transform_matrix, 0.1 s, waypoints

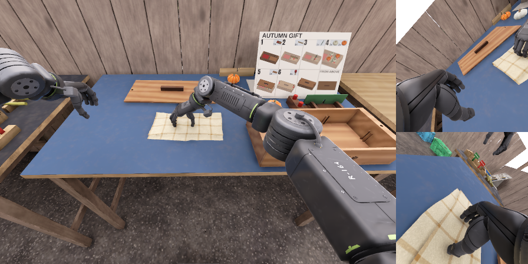R 625 61 20, 9 3 -100, 1 100 3, 59, tips 12 3 105, 17 75 106, 3 75 105, -11 76 103, -23 75 92. L 535 335 172, 8 -1 -100, -100 -1 -8, 44, tips 13 -11 105, 18 -67 105, 3 -68 105, -11 -68 102, -24 -70 92. Base. Head 0 46. Camera 135 2 483, 69 0 -72, 0 -100 0
right matrix: -0.996 0.012 0.086 0.625 0.015 0.999 0.033 0.061 -0.086 0.034 -0.996 0.020; gripper: 0.059; thumb: 0.012 0.003 0.105; index: 0.017 0.075 0.106; middle: 0.003 0.075 0.105; ring: -0.011 0.076 0.103; little: -0.023 0.075 0.092
left matrix: 0.005 -0.996 0.085 0.535 -1.000 -0.006 -0.006 0.335 0.006 -0.085 -0.996 0.172; gripper: 0.044; thumb: 0.013 -0.011 0.105; index: 0.018 -0.067 0.105; middle: 0.003 -0.068 0.105; ring: -0.011 -0.068 0.102; little: -0.024 -0.070 0.092
base: 0.000 0.000 0.000
head: 0.000 0.800

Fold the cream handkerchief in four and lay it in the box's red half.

right matrix: -0.997 0.013 0.074 0.626 0.015 0.999 0.032 0.062 -0.073 0.033 -0.997 0.019; little: -0.023 0.077 0.091
left matrix: 0.005 -0.996 0.085 0.534 -1.000 -0.006 -0.006 0.335 0.006 -0.085 -0.996 0.171; gripper: 0.045; index: 0.017 -0.067 0.105
base: 0.000 -0.001 0.000
head: -0.014 0.804
